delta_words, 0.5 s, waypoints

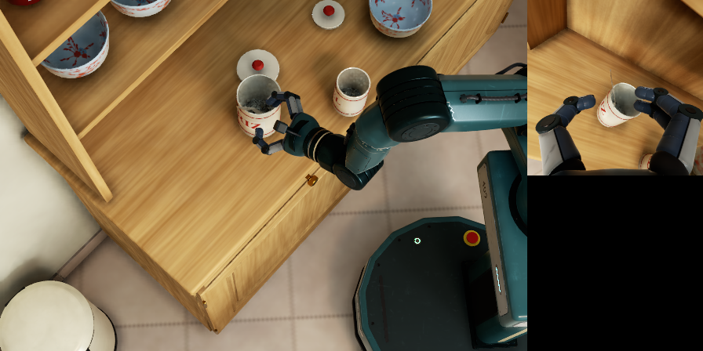R -1 1319 579, -71 40 58, 41 -43 80, 44, tips 0 -30 109, 10 28 109, -10 28 109. Camera 2408, 0 94 33, 100 0 0

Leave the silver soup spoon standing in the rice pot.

R right 28 up 38 near 23 tipaway 0 open 1t500500500i500500500m500500500
